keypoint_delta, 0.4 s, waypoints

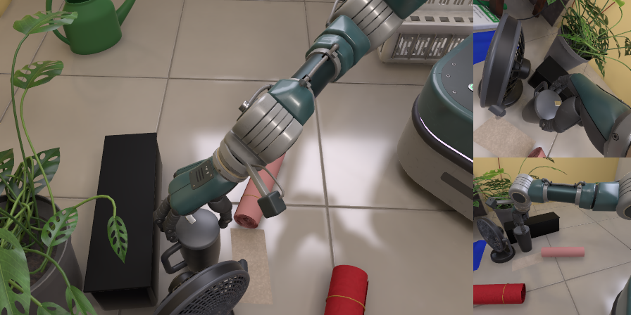R -60 609 341, -2 100 -1, -98 -2 -21, 66, tips 15 7 124, 24 88 125, 6 89 125, -10 41 59, -21 40 53. Camera 743, 0 78 62, 100 0 0

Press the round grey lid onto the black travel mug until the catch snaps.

R499506500486500497515500503t501517499i500491500m500492499r500501498l500501498
